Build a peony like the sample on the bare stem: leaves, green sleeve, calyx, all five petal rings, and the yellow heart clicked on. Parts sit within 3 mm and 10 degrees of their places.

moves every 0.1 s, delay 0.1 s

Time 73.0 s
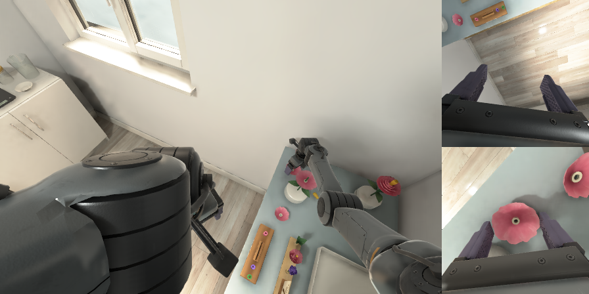C556 R597732366500600500586500552082e583638286 L487602268500600500415500447094e443497210

hold
R500500500500500500497
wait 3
R500498500 L500498500
R500493500e500493500 L500493500e500493500
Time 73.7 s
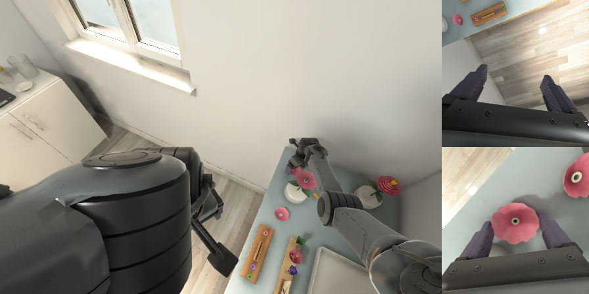C556 R597732366500600500586500552079e583638286 L487602268500600500415500447094e443497210

R500489500e501487501 L500489500e500488501
R500490501e501487502 L500490501e500489501
hold
R500500499
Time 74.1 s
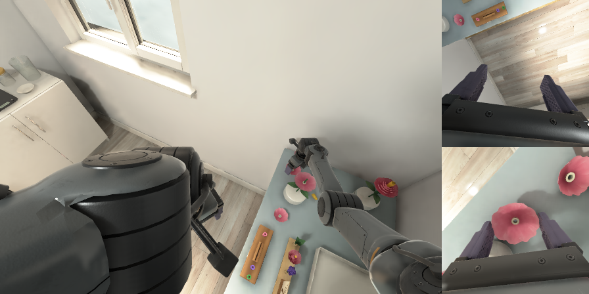C556 R600731369500600500586500552079e586637288 L490600270500600500415500447094e447496212

hold
hold
R500489500500499500500
R500477500500498500500
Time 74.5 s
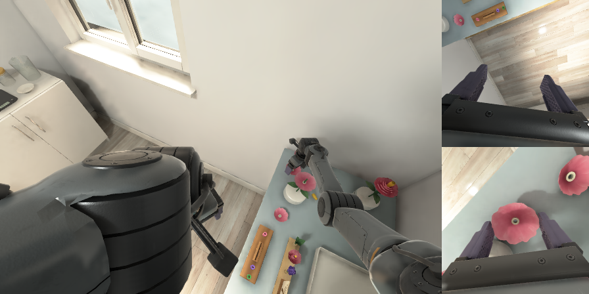C556 R600730368500600500585500552079e586637288 L490601270500600500415500447094e447496212

R500464500500497500500
R499454500500495500500
R499450496499495500500
R499450491499495500500
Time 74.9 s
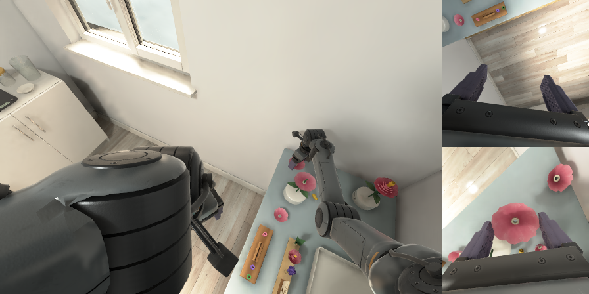C556 R600713368500600500582500557079e585642282 L490601270500600500415500447094e447496212

R498453482500494500500
R497457473499494500500
R496461466499495500500
R496465464499495500500e476510479
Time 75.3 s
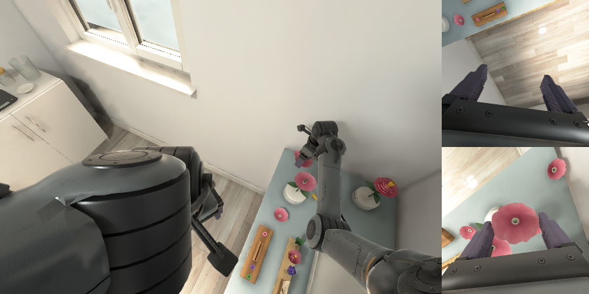C556 R599692359500600500577500563079e578646274 L490601270500600500415500447094e447496212

R495477458499494500500e475510475
R495490456499494500500e477509470
R496501463499495500500 L500500499
R497506476499495500500
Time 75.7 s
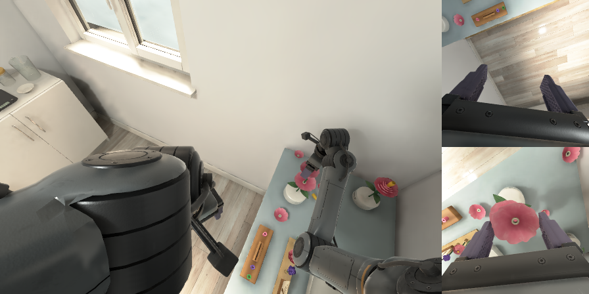C556 R597684341500600500572500570079e568651262 L490600270500600500415500447094e447496212

R499505489
hold
hold
R499500500
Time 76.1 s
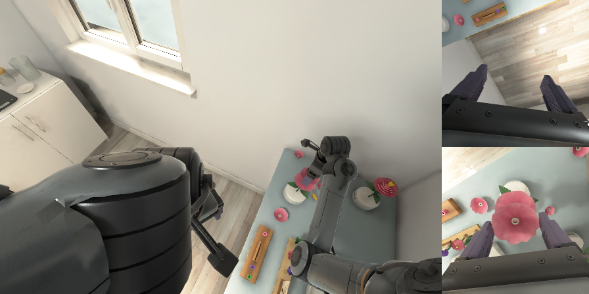C556 R597686337500600499569500572079e565652257 L490601270500600500415500447094e447496212

hold
R499503500
R500506501
R500506500
R500506500
